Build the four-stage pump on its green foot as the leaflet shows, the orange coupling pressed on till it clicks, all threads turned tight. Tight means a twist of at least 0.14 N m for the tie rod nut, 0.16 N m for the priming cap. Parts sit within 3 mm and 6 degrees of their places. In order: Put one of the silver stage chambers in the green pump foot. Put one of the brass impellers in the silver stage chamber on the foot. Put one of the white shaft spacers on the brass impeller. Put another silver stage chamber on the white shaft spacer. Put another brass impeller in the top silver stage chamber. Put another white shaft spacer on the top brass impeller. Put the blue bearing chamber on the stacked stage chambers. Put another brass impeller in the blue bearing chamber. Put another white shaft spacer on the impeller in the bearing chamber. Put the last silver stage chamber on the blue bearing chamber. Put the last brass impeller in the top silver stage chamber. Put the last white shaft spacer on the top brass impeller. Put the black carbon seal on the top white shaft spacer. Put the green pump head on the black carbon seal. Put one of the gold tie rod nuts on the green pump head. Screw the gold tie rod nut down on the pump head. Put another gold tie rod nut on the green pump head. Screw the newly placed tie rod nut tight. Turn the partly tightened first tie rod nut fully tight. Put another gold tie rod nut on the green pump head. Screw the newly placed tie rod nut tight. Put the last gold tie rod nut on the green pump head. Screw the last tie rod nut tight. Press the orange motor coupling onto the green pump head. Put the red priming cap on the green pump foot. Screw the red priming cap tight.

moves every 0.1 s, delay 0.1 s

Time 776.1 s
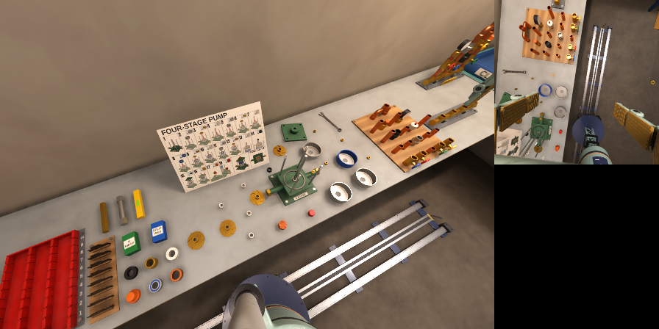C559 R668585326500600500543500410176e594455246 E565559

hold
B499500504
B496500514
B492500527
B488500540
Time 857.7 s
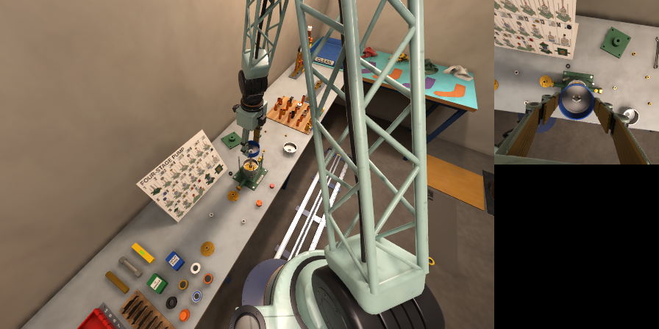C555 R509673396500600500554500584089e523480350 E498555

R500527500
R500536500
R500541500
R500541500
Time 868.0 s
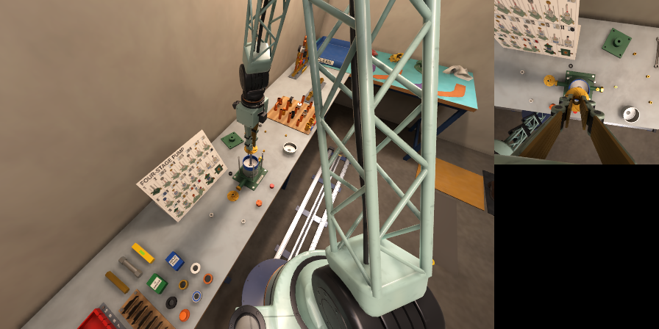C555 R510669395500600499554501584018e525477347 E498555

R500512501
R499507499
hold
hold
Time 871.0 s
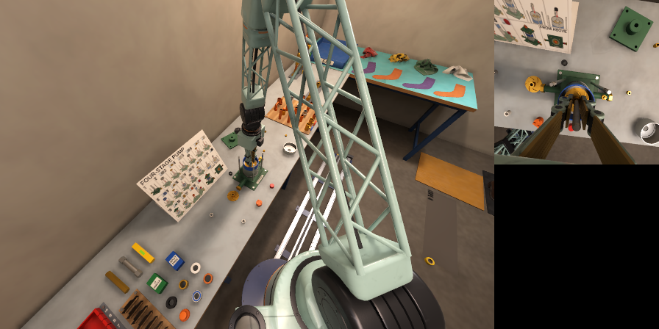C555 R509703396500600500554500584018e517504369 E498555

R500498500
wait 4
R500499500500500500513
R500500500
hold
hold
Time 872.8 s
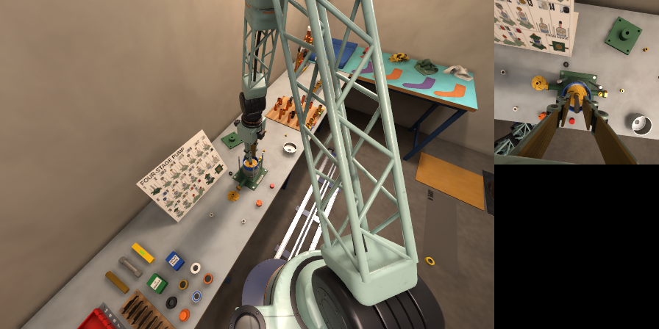C555 R509685396500600501554499584032e521489358 E498555

R500446496
R499446492
R498448485
R497453477
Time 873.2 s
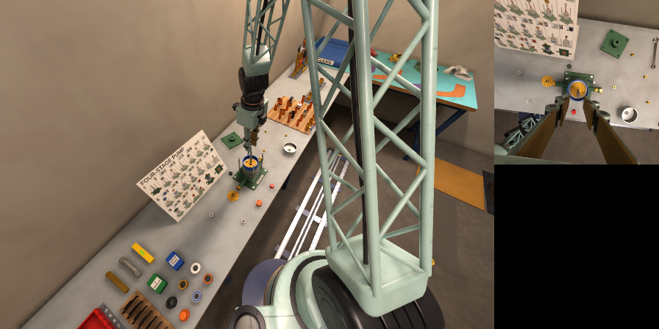C555 R509662392500600501554499584036e525472340 E498555

R495462466
R494472457
R493488451
R493502448
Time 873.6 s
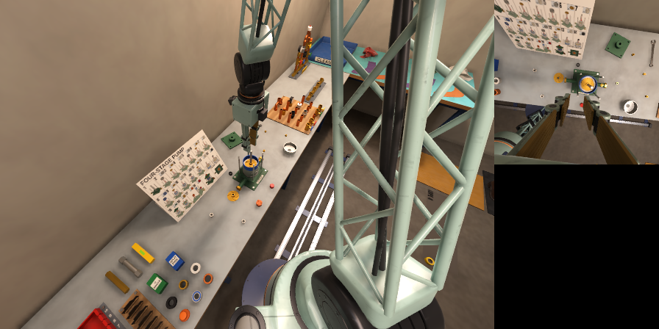C555 R506649375500600502555499584037e526460323 E498555

R493515448
R494523450
R494530454
R494534457
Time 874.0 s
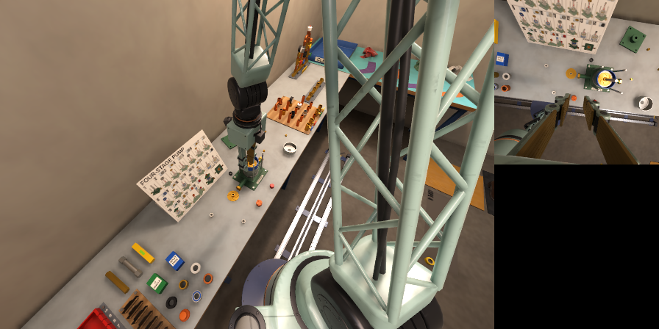C555 R504658353500600501555499584036e518461321 E498555

R495538460
R496541462497500500500
R497544466495500498500
R497545470494500496500
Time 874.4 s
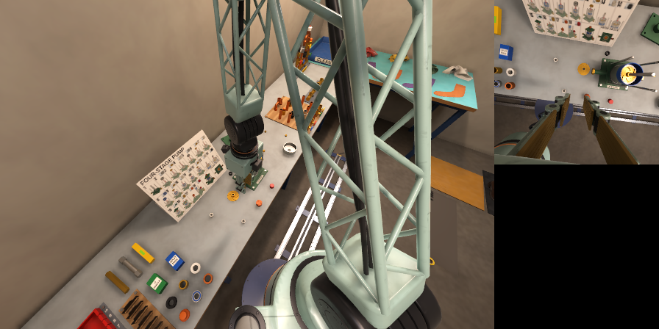C555 R502676336501600498554501584037e503474333 E498555

R497545474494500496500
R497545477495500497500
R498547481496500498500
R498547484
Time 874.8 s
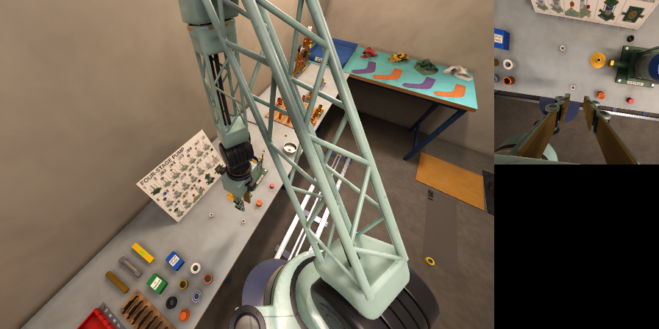C555 R501697326507599491554503584037e485496347 E498555

R499547488
R499547491501500502500
R500540494502500502500
R500530497502500502500
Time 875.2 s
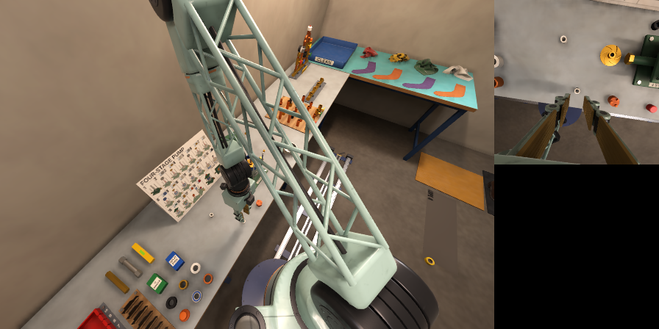C555 R500717321506599492554504584037e473521358 E498555

R500521499502500502500
R501515500502500502500
R500508500
R500502500
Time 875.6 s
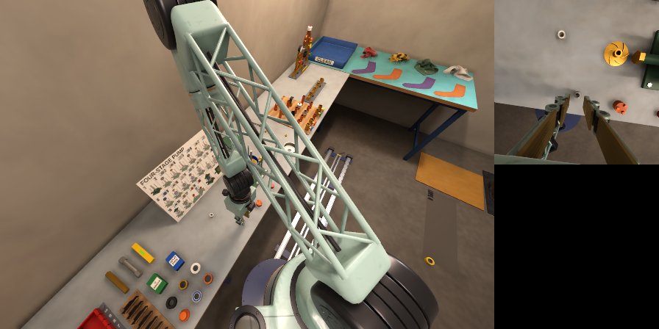C555 R500724321504600494554503584036e471530363 E498555

R500500500
hold
hold
R500503500501500501500
R499509500502500501500
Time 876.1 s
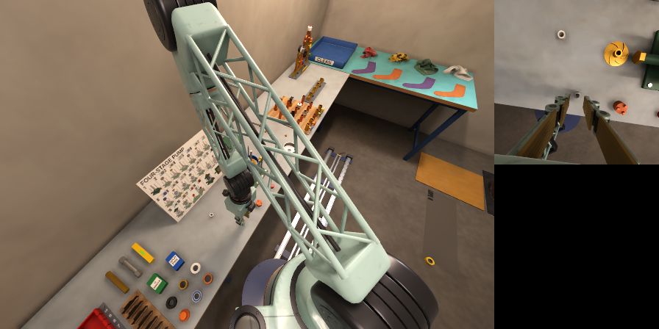C555 R500724321504600495554503584037e470531363 E498555

R499515501503500501500
R498518501503500502500
R499517501503500502500
R500514500502500502500
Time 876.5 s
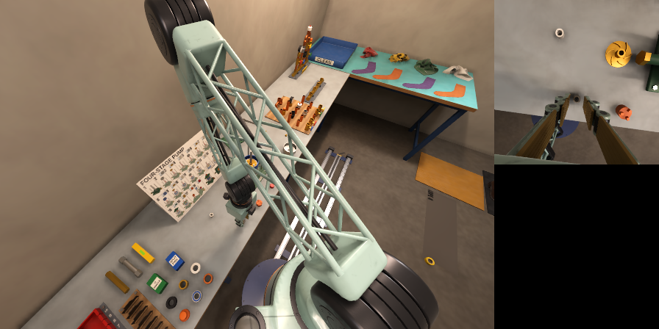C555 R499732322501600498554501584037e467542366 E498555

R500508499
R500503500
hold
hold
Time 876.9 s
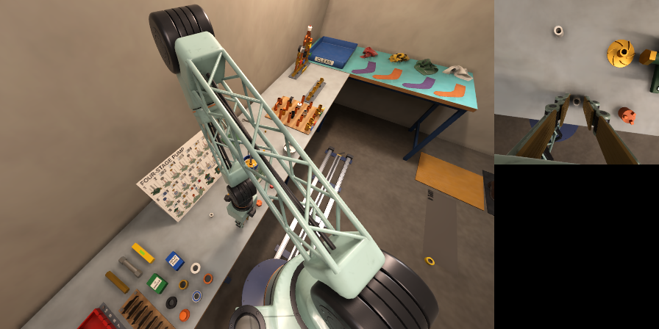C555 R499734321500600499554501584037e467545367 E498555

R500500500500500500478
hold
hold
hold
hold
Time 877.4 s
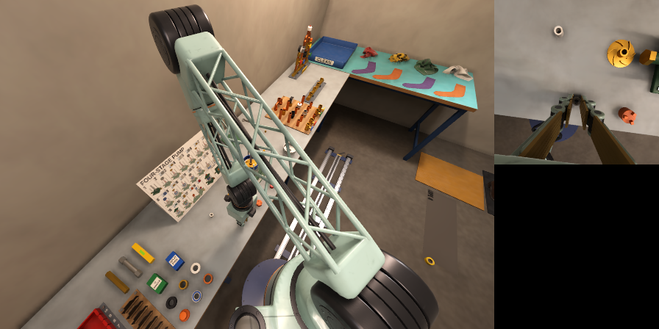C555 R499734321500600499554501584019e467545367 E498555

hold
R501500500500500500494
hold
R500500500
hold
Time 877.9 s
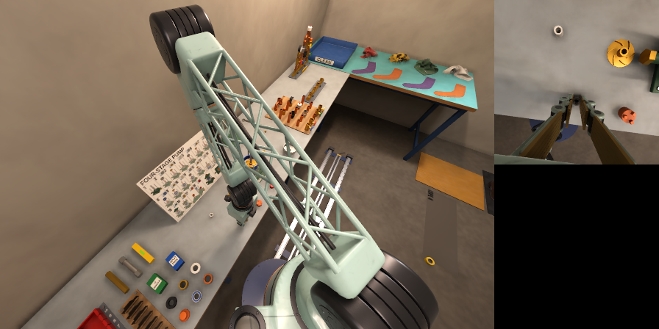C555 R500734321500600499554501584018e467545367 E498555

hold
hold
hold
R500493500500500499500
R500485501499500499500
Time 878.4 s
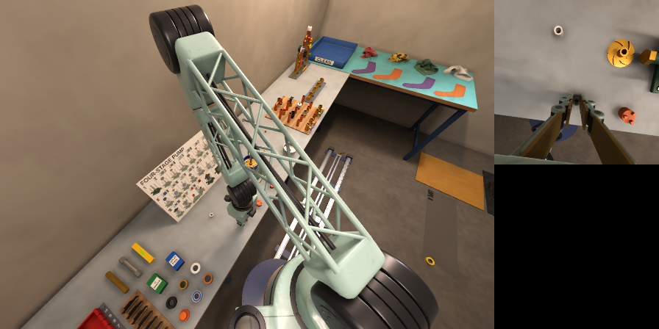C555 R500733321501600499554500584018e467544366 E498555

R501473505498500498500
R502464511497500498500
R502458519498500499500
R503456526501500501500
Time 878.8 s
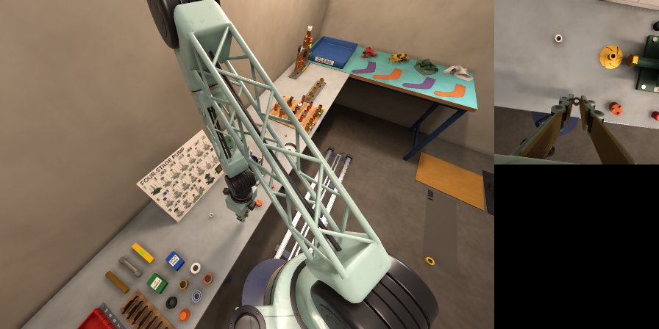C555 R500718326502600497554501584018e476523362 E498555

R504457532502500502500
R505459535502500501500
R505461538502500500500
R505463539
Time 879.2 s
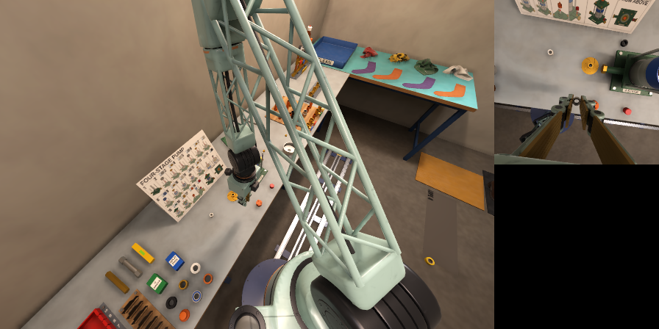C555 R502700341500600499554501584018e495498355 E498555

R505464540
R505466541
R504468542
R504469542
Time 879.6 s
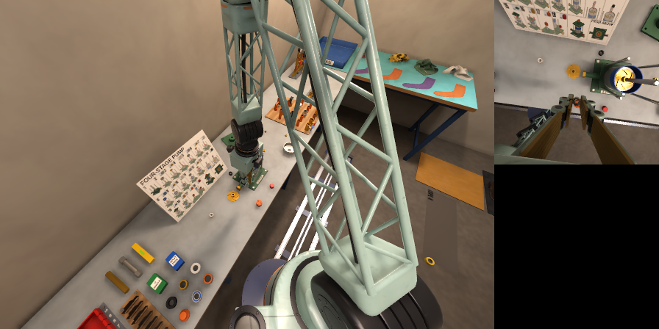C555 R504684359500600499554501584018e510482347 E498555

R506471543
R507471546
R507474548
R507478548
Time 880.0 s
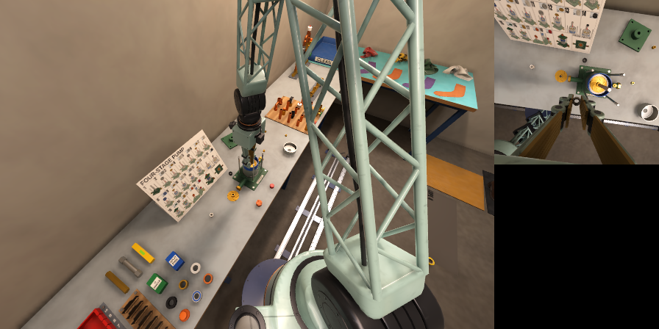C555 R507671378500600499554501584018e520475343 E498555

R506485544
R506494539
R503506526
R502514514
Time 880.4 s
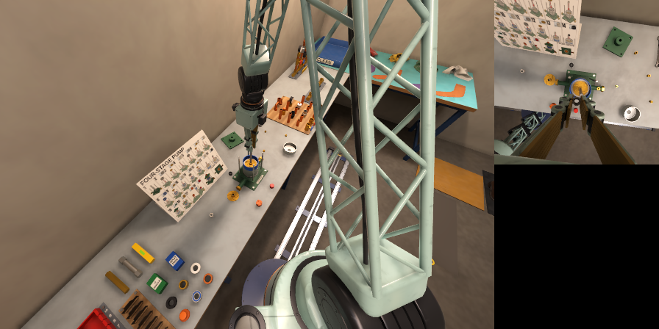C555 R509668394500600498554501584018e524477347 E498555

R500515505
R500512500
R500507499
hold
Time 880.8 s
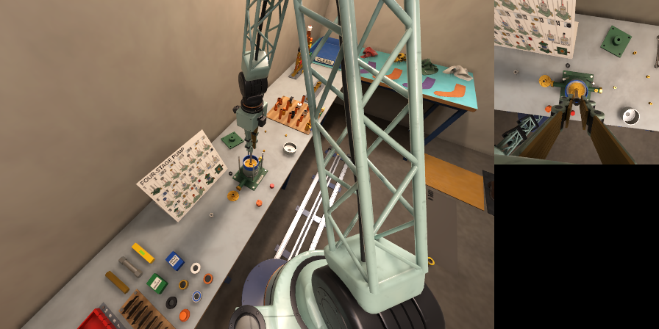C555 R509673396501600500554500584018e523481350 E498555

hold
hold
R499503501
R499507501
R499510501
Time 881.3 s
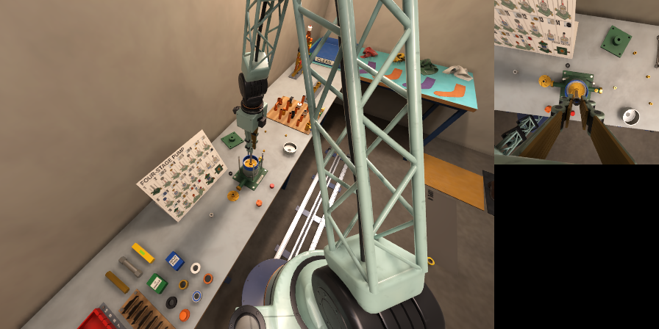C555 R509674396501600500554500584018e523482351 E498555

R500512500
R500521500
R500532500
R500539500
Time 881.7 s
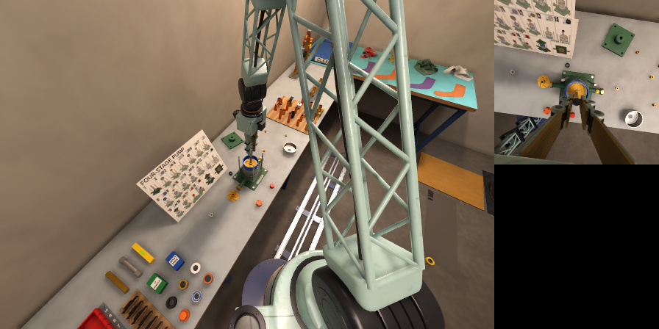C555 R509682396501600500554500584018e521489357 E498555

R500540500
R500531500
R500521500
R500512500
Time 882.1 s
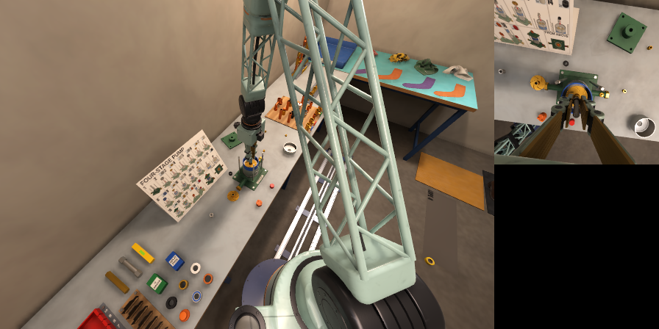C555 R509697396501600499554500584018e518500366 E498555

R500509500
hold
R500502500
hold
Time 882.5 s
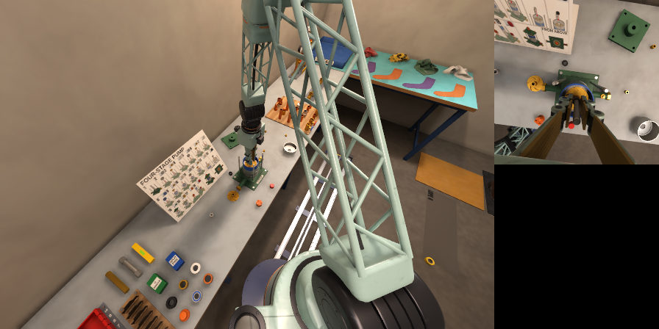C555 R509700396501600500554500584018e517501367 E498555

hold
R500501500500500500513
hold
hold
hold
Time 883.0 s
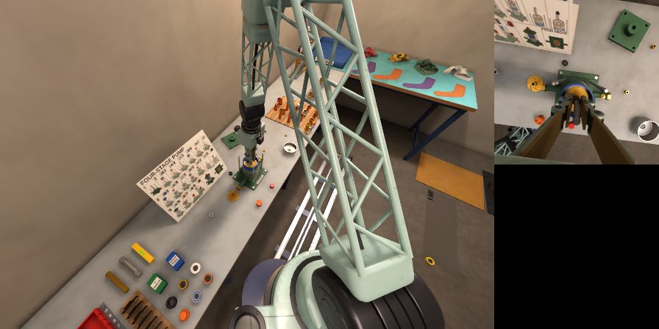C555 R509700396501600500554500584026e517502367 E498555

hold
hold
R500496500
R500489500
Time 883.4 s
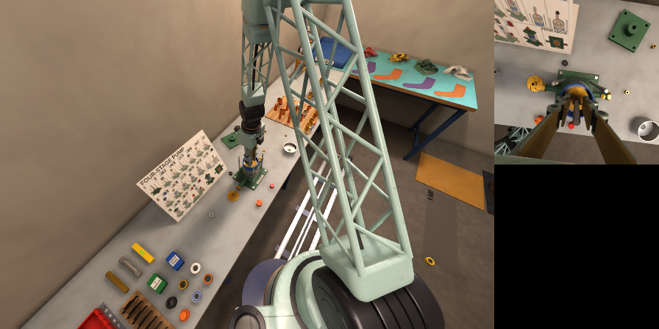C555 R509700396501600500554500584032e518501367 E498555

R500477500
R500464500
R502454501
R505451503
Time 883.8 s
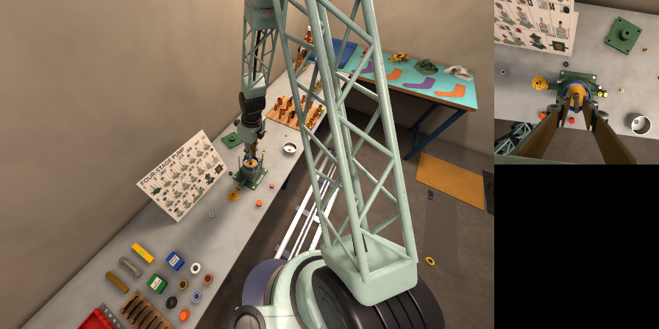C555 R509685396501600501554499584032e521489358 E498555

R513458510499500500540
R524470518499500500540
R534484526499500500540
R541498530499500500540
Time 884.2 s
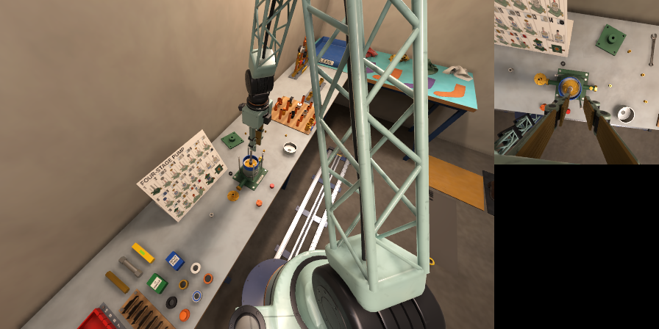C555 R519671403500600500554500584052e531481352 E498555

R544508533500500500540
R544515532500500499540
R542519531
R541523530
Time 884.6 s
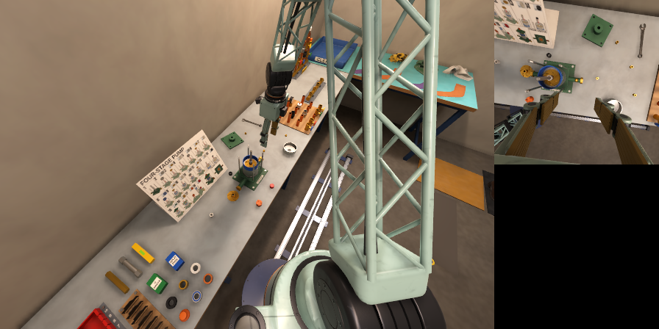C555 R537676417499600498554502584106e544488362 E498555

R541526530
R541528529
R539530528
R538531528
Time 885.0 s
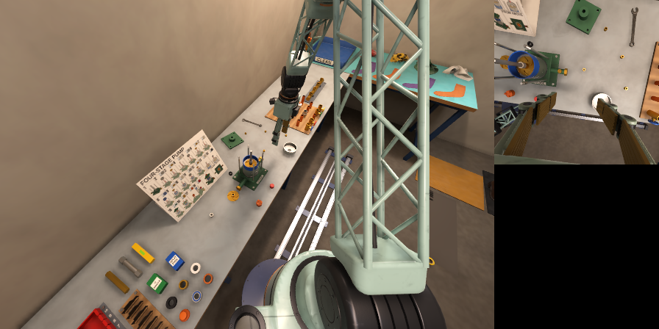C555 R555688429499600498554502584106e556501373 E498555

R537533527
R536535526
R533538524
R529540522
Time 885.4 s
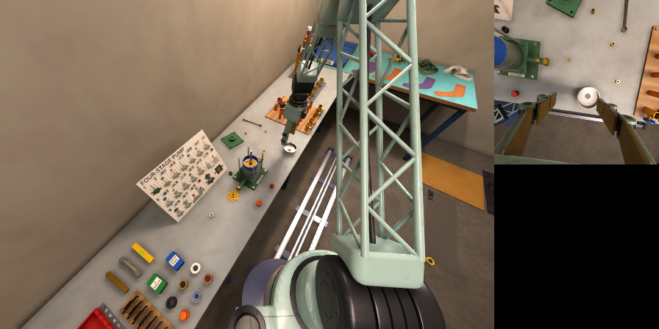C555 R570703441499600498554502584106e566516383 E498555

R522538516
R513531509
R506522504503500499500
R502516501
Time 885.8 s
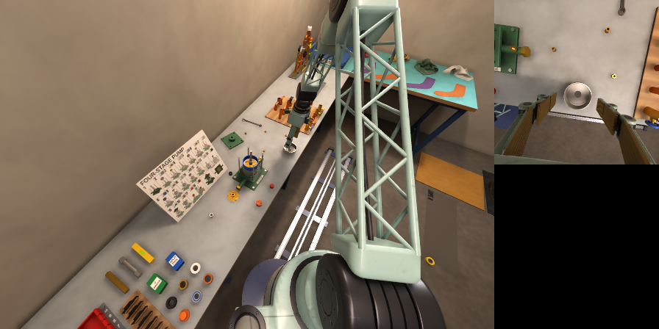C555 R577716446499600499554501584106e571529389 E498555

R500510500
R499504500
hold
hold
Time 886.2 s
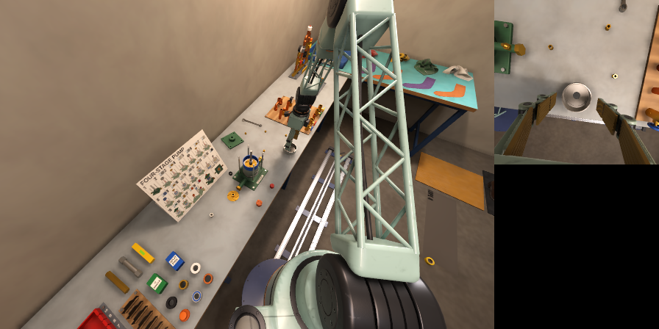C555 R577719446500600500554500584106e571530390 E498555

hold
R500507500
R501515500
R501520500
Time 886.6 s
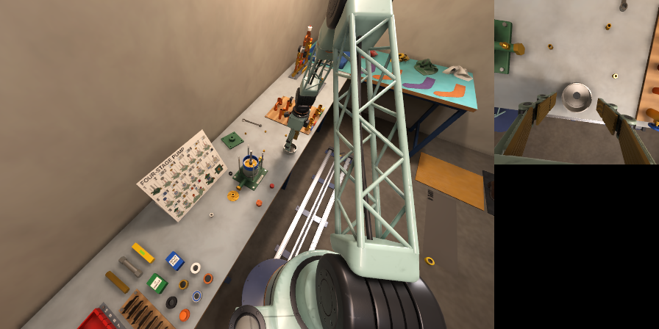C555 R577722446500600500554500584106e571533391 E498555

R501519499
R500516500
R500514500
R500508500
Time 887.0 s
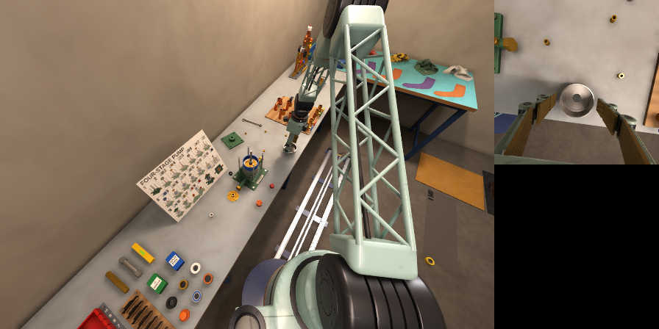C555 R577729445500600500554500584106e572539393 E498555

hold
hold
R500500500500500500476
hold
hold
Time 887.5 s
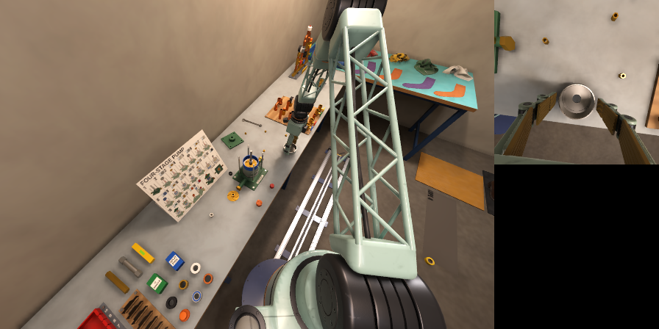C555 R577730445500600500554500584106e572539393 E498555

hold
hold
hold
hold
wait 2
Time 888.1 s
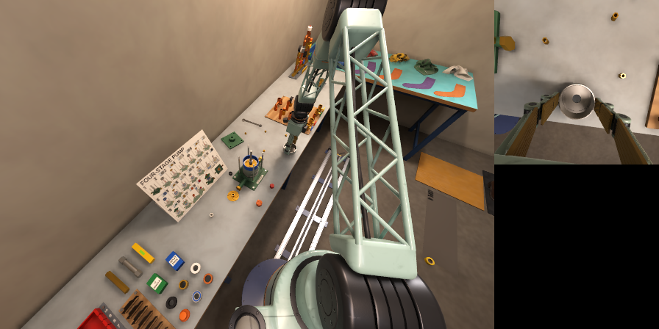C555 R577730445500600500554500584088e572539393 E498555

hold
hold
R500500500500500500490
hold
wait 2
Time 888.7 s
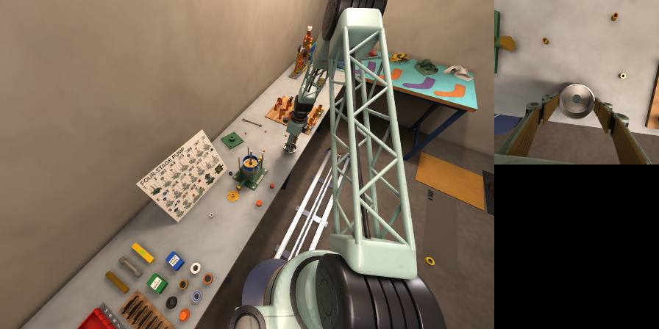C555 R577730445500600500554500584088e571539393 E498555

hold
hold
R500494500
R499486500
R496474497
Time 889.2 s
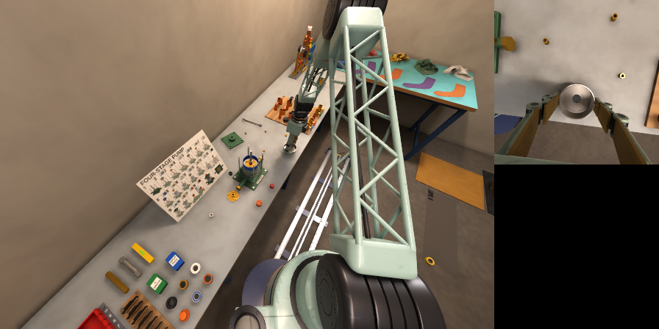C555 R577727445500600500554500584088e571537392 E498555

R491465494
R484459488
R478457484
R474459481
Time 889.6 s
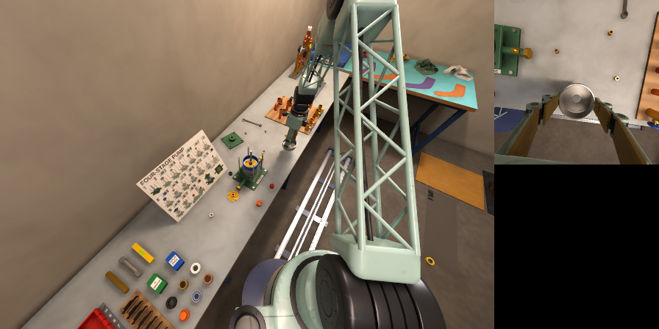C555 R569708440501600502554498584088e566521385 E498555

R472461479
R470464478
R468465477
R467466476
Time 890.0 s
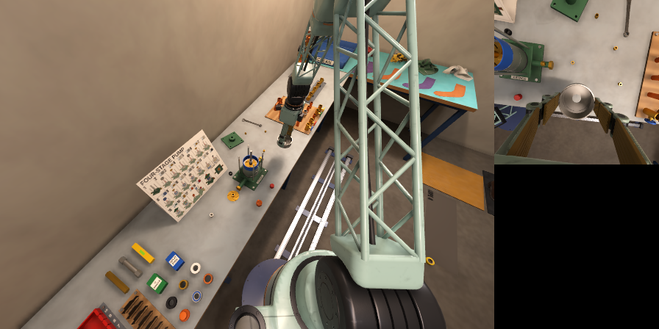C555 R556692430501600502554498584088e557505375 E498555

R467467476
R466469476
R465470475
R465471474
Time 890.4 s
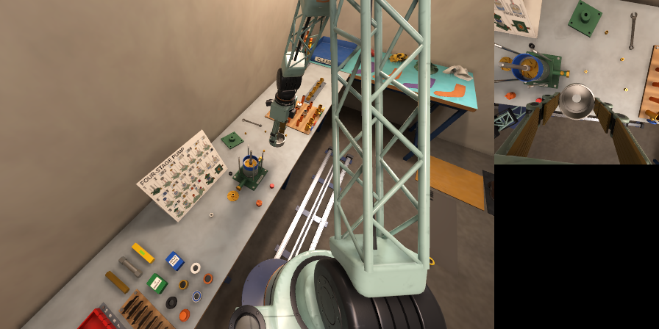C555 R543680421501600502554498584088e547491364 E498555

R464472473
R463474473
R463475473
R462478473
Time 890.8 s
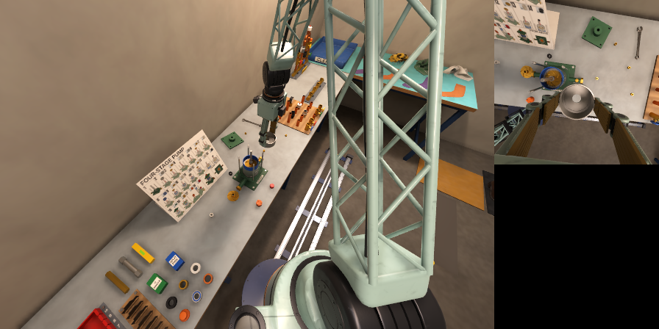C555 R527668409501600502554498584088e536480352 E498555

R461481472
R463488474
R469496478
R480507486
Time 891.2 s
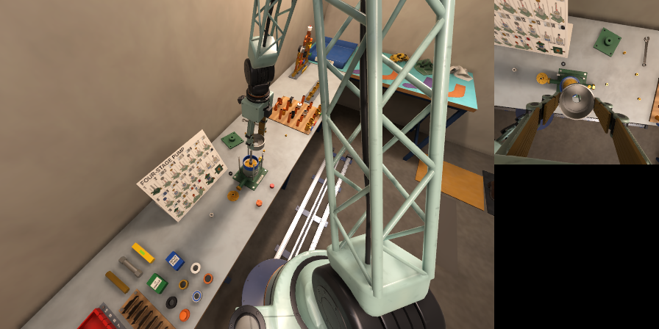C555 R512663398501600501554498584088e527474344 E498555

R490514493
R496515497
R499511499
hold
